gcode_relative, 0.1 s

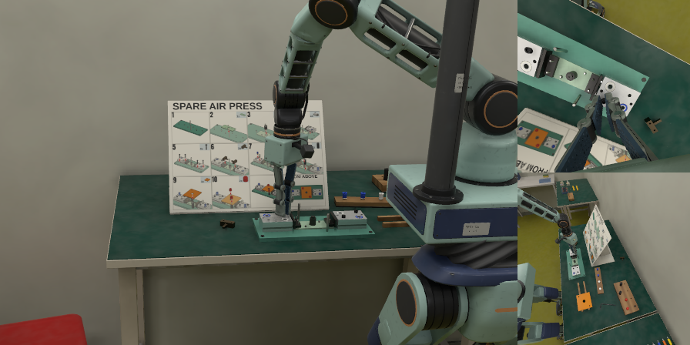R 324 337 57, 0 0 -100, -65 76 0, 10. Base. Camera -1107 630 649, 93 -15 -33, -15 -99 3

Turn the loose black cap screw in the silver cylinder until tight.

G91 G1 X0.0 Y0.0 Z0.0 A0.0 B0.0 C0.0 S23.5
